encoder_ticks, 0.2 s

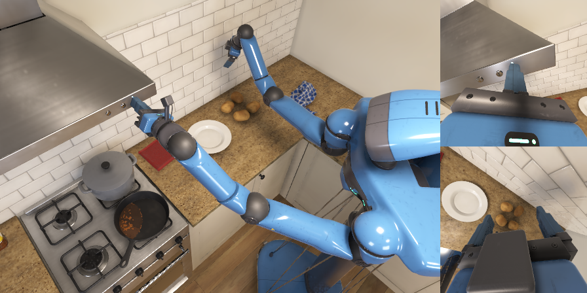R joints 52 80 57 0 -107 -52, 524 -780 479, 31 -40 -86, -7 -92 40, 94. L joints -13 94 48 38 -59 127, 805 -74 781, 71 -71 0, -61 -61 -50, 0. Torso joints 739. Camera 552 605 1426, -1 -63 -77, -100 -4 4
2637,2955,2698,2047,835,1460,94,1898,3119,2591,2481,1381,3498,0,739

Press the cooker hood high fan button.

2636,2952,2711,2047,826,1460,94,1915,3075,2712,2475,1316,3542,40,739
